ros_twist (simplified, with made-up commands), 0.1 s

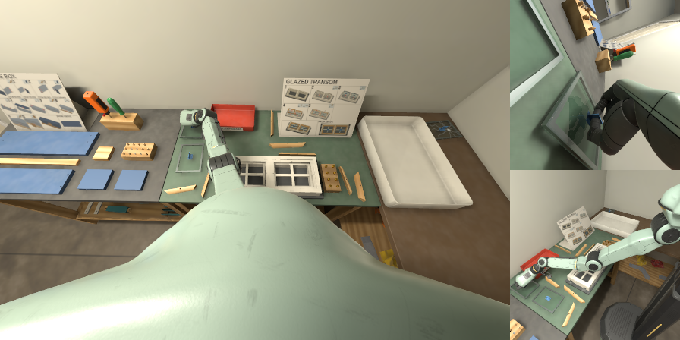R 812 368 28, 59 10 -80, 6 98 17, 0, tips 23 46 128, 26 62 130, 8 52 86, -13 48 76. Base. Head 0 62. Camera 96 1 788, 47 0 -88, 0 -100 0

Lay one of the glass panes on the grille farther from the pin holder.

twist: {linear: {x: -0.013, y: -0.021, z: 0.155}, angular: {x: -0.02, y: 0.01, z: -0.09}}
gripper: {position: 0.000}
thumb: {thumb_x: 0.000, thumb_y: 0.000, thumb_z: 0.000}
index: {index_x: 0.000, index_y: 0.000, index_z: 0.000}
middle: {middle_x: 0.000, middle_y: 0.000, middle_z: -0.009}
ring: {ring_x: 0.000, ring_y: 0.000, ring_z: -0.013}
cmd_vel: {linear: {x: 0.000, y: 0.000}, angular: {z: 0.00}}
head: {pan: 0.00, tilt: 0.00}
